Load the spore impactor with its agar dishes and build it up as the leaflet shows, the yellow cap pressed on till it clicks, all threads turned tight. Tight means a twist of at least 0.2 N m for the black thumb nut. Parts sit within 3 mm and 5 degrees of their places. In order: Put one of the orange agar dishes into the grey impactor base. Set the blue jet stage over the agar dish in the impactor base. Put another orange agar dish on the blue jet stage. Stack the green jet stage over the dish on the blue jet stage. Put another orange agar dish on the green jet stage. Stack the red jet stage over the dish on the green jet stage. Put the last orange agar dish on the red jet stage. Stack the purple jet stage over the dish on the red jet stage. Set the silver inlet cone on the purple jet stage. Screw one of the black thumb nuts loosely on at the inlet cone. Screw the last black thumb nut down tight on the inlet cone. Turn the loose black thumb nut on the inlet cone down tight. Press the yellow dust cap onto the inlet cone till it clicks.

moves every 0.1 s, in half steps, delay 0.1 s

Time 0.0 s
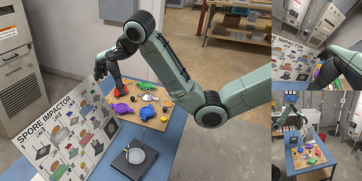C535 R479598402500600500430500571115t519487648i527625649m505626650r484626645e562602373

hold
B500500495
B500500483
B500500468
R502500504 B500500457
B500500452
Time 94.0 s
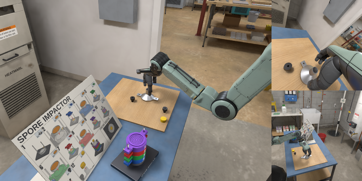C535 R522661489500600500489500599071t520511649i531602650m508600650r486549580e597628410

R500510500t500509500i500489500m500489500
Rt500509500i500489500m500494500
R500500500t500508500i500494500m500496500
Rt500503500i500496500
Rt500499500
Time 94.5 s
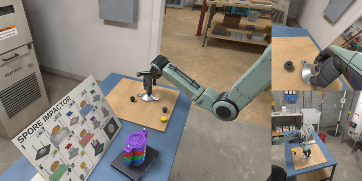C535 R522664489500600500489500599045t520523649i531587650m508587650r486549580e598628410

Rt500507499i500493499m500494499r500500499
Rt500503500i500496500m500496500r500499500
Rt500506500i500494500m500494500r500499500
Rt499506500i500495500m500493500r500500501
Rt499510500i500494500m500495500
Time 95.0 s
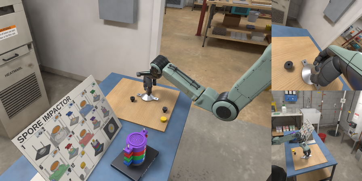C535 R522664489500600500489500599033t520529649i531581650m508581650r486548580e598628410

Rt500507500i500494500m500495500
Rt500501500i500495500m500495500
Rt501509497i499495498m500495498r500500498
Rt502521492i498490496m499491495r500500496
Rt503529489i498489495m499490494
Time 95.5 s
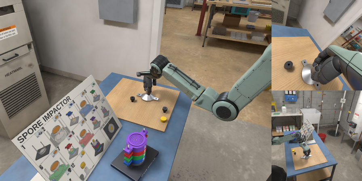C535 R522664489500600500489500599020t519535649i531574651m508574650r486548580e598628410

R500496500t503523492i498489496m499491496r500500496
R500490500t502519494m500491497r500500497
R500486500r500500497
R500486500r500500497
R500488500r500501497
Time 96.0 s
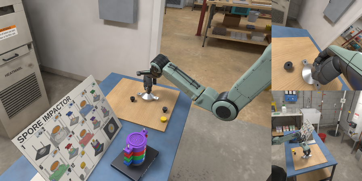C535 R522663489500600500489500599016t519539648i531575650m508574649r486548574e598628410

Rt502520493i498487496m500490496r500501497
Rt502524492i498486496m499488495r500501497
Rt503527490i498485495m499487494r500501497
Rt503528489i498484494
R500494500t503527490m500487494r500501498
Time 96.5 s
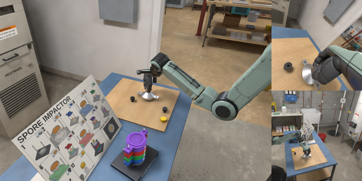C535 R522661489500600500489500599016t519539648i531574650m508573649r486550570e597628410

R500484500i497485495r500502499e500484500
R500468500e500468500
R500456500e500458500
R500446500e498456502
R500448500t503525491i497486495m500488495e498456502
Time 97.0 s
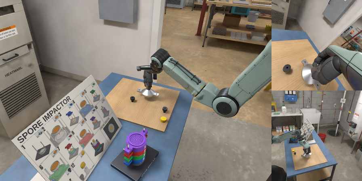C535 R522655489500600500489500599015t519539648i531573650m508573649r486552567e597622410

R500456500e500458500
R500462500e500460500
R500460500t503524492i497487495e500460500
R500460500e500460500
R500466500t503523492m500489495e502460498
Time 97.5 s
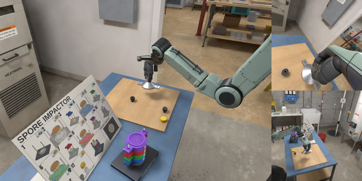C535 R522642489500600500489500599016t519539648i531573650m508574649r486552568e597610411

R502478500e504466496
hold
hold
hold
hold
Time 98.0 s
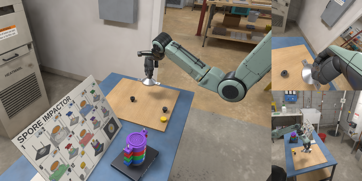C535 R523638489500600500489500599016t519538648i531573650m508573649r486552568e597604410

hold
R497496488500496500500
R495494471500490500500
R492490447500482500500
R488488424500474500500
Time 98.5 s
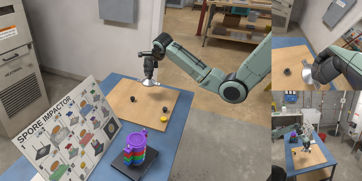C535 R522637485500600500483500599016t519538648i531573650m508574649r486552568e598604409

R486486408500468500500
R485484400500464500500
R483484399500462500500
R483484399498462500500
R483484399498464500500
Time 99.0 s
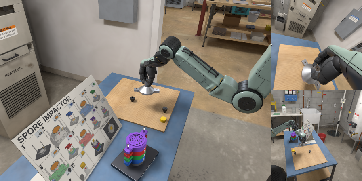C535 R518633459500600501453499588016t519538648i531573650m508573649r486552568e607607399

R485484400498464500500
R485486398498464500500
R483484397498464500500
R483484397498462500500
R483484399498462500500
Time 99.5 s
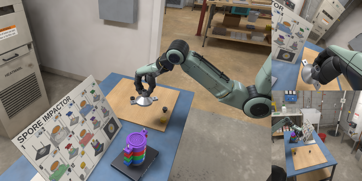C535 R513628431500600501426499567016t519538648i531573650m508573649r486552568e613609394

R483484397498464500500
R483484397498464500500
R483486397498462500500
R483484399498462500500
R483484399496464500500
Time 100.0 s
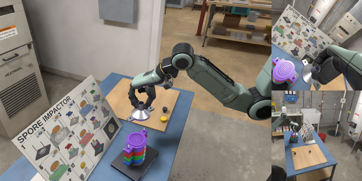C535 R509624403500600502407499538016t519538648i531573650m508573649r486552568e614609391

R483486403496466500500
R485500418498470500500
R489514440498478500500
R494524467498488500500
R497524490
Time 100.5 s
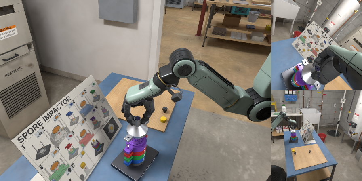C535 R505624382500600501401500512016t519538648i531573650m508573649r486552568e611608389

R500516498
hold
hold
R500500500
hold
R500500500500498504500
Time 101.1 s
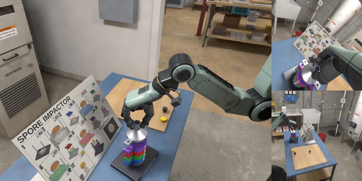C535 R505628381500600500401500512016t519538648i531573650m508573649r486552568e612609389

R502502500499496506500
R502506498
R500510500
R500514500
R500516500
